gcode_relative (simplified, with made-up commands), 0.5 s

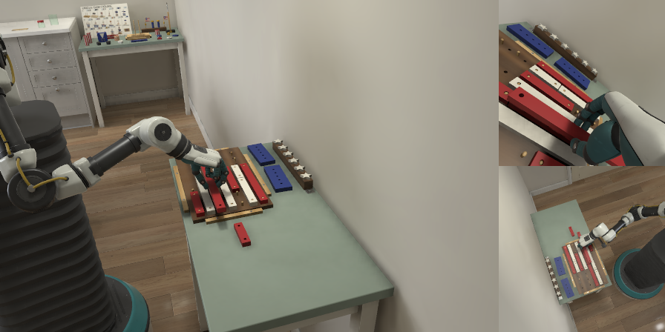R 468 -405 68, 9 -3 -100, 97 -24 10, 17, tips 15 31 124, 23 62 126, 6 62 125, -10 43 56, -22 42 51. Base. Camera 89 -1304 663, 42 76 -49, 86 -51 -4

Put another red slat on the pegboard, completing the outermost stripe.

G91 G1 X0.7 Y-0.2 Z-0.5 A0.0 B0.0 C0.0 S1.9
M100 (base) 49.9 56.0 -0.5
